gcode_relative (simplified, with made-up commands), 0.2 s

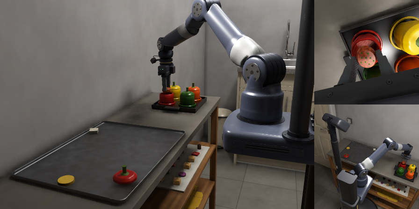R 554 -336 107, 0 0 -100, 1 -100 0, 40. Base. Camera -5 1082 461, 38 -88 -28, -92 -39 -3

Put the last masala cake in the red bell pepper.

G91 G1 X-0.2 Y-0.1 Z-7.4 A0.0 B0.0 C0.0 S39.5
